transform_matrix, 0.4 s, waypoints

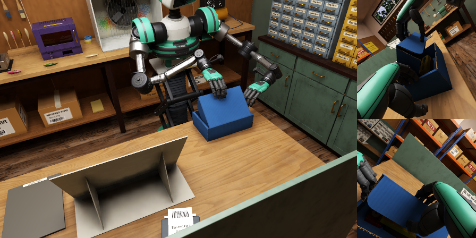R 544 7 957, 40 -1 -92, 92 0 40, 50, tips 15 17 124, 21 82 125, 4 83 125, -12 80 122, -28 81 109. L 566 161 871, 12 -45 -89, -20 86 -46, 57, tips 15 -11 125, 21 -83 125, 4 -82 125, -13 -83 122, -28 -85 109. Base. Camera 1452 -563 1584, -76 29 -58, 40 92 -6
right matrix: 0.005 0.915 0.403 0.544 1.000 0.000 -0.013 0.007 -0.011 0.403 -0.915 0.957; gripper: 0.050; thumb: 0.015 0.017 0.124; index: 0.021 0.082 0.125; middle: 0.004 0.083 0.125; ring: -0.012 0.080 0.122; little: -0.028 0.081 0.109
left matrix: -0.973 -0.198 0.117 0.566 -0.230 0.863 -0.449 0.161 -0.012 -0.464 -0.886 0.871; gripper: 0.057; thumb: 0.015 -0.011 0.125; index: 0.021 -0.083 0.125; middle: 0.004 -0.082 0.125; ring: -0.013 -0.083 0.122; little: -0.028 -0.085 0.109
base: 0.000 0.000 0.000

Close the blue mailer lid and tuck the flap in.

right matrix: 0.006 0.912 0.410 0.546 1.000 0.000 -0.014 0.007 -0.012 0.410 -0.912 0.955; gripper: 0.030; thumb: 0.015 0.024 0.123; index: 0.021 0.075 0.125; middle: 0.004 0.078 0.125; ring: -0.012 0.078 0.121; little: -0.028 0.077 0.109
left matrix: -0.973 -0.205 0.109 0.565 -0.232 0.874 -0.427 0.160 -0.008 -0.441 -0.898 0.861; gripper: 0.054; index: 0.021 -0.075 0.126; middle: 0.004 -0.084 0.126
base: 0.000 -0.001 0.001
